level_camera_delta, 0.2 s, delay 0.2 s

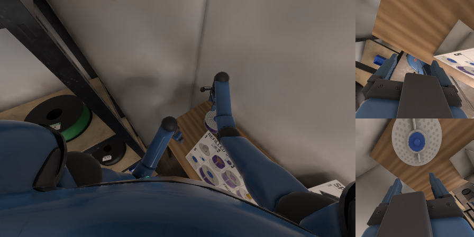R 239 655 526, 0 100 0, 1 0 -100, 75. L -19 709 301, 9 99 12, 80 0 -60, 92. Base. Camera 1728, 0 85 53, 100 0 0

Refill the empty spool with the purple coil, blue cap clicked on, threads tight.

done
